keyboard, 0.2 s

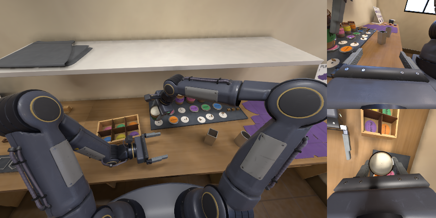R -37 464 418, -36 91 22, -36 -35 86, 66. L -10 531 266, 95 14 28, 28 0 -96, 110. Base. Head -8 46. Camera 635, 0 73 69, 100 0 0

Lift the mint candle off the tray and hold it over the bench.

R> d12 r22 s41 k6 q6 l2 x10
